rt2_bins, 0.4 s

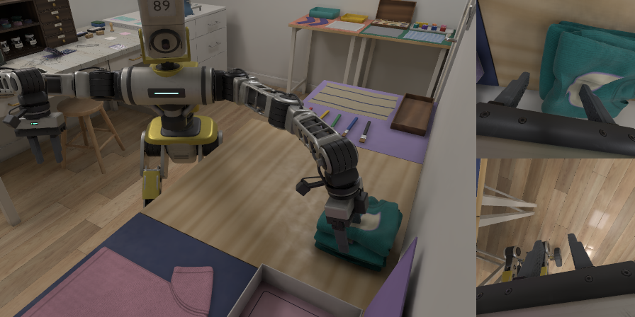R 363 -288 132, 17 4 -98, 5 -100 -3, 40. L 605 472 89, 5 28 -96, -85 52 11, 82. Base. Camera 1152 205 660, -83 2 -56, 2 100 1

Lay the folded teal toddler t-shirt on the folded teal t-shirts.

0 128 128 128 128 128 128 162 122 126 146 128 128 128 34 128 128 128
